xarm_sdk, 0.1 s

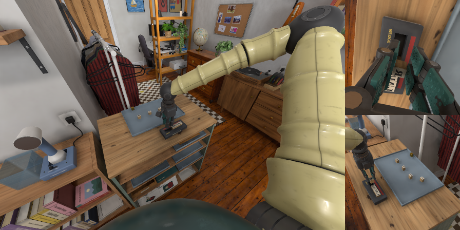R 644 -131 93, 9 2 -100, 96 27 9, 21. Camera 131 -22 612, 73 -20 -66, -26 -97 0
arm.set_servo_cartesian([643.8, -131.4, 93.0, 174.6, 0.5, 105.5])
arm.set_gripper_position(157)

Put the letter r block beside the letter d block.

arm.set_servo_cartesian([638.6, -127.5, 82.9, 174.4, 0.1, 108.8])
arm.set_gripper_position(0)
